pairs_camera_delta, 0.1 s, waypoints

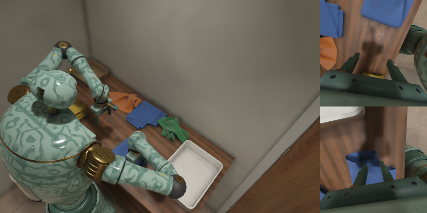R -129 298 1281, -10 65 75, -59 57 -57, 36. L -318 62 1324, -10 65 75, -62 55 -56, 80. Base. Camera 1249, 10 -65 -75

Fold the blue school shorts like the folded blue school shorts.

R: position x=+0 y=+3 z=+3 rotation rx=+0.0 ry=+0.4 rz=+0.3 | L: position x=+0 y=+0 z=+0 rotation rx=+0.0 ry=+0.2 rz=+0.1 | base forward=+0 left=+0 turn_left=+0.0
